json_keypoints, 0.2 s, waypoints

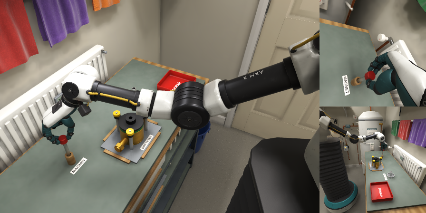R 669 -255 151, 1 1 -100, 91 42 1, 18, tips 16 31 124, 24 64 125, 6 64 124, -10 43 56, -22 42 51. Base. Camera 336 234 756, 3 -74 -67, -100 -6 2
{"arm": {"points": [667.5, -255.9, 271.4, 651.5, -263.2, 151.2, 685.9, -247.2, 151.7], "thumb": [15.7, 31.1, 123.6], "index": [24.2, 64.3, 124.9], "middle": [6.3, 63.8, 124.4], "ring": [-9.9, 43.2, 56.1], "little": [-22.0, 41.7, 50.6]}, "base": [0.0, 0.0, 0.000]}

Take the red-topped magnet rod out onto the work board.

{"arm": {"points": [668.4, -254.9, 251.5, 657.9, -260.3, 131.4, 679.6, -250.1, 131.5], "thumb": [17.5, 49.2, 117.5], "index": [22.5, 54.2, 122.0], "middle": [6.1, 55.8, 121.4], "ring": [-10.1, 43.0, 56.0], "little": [-21.7, 41.7, 50.5]}}
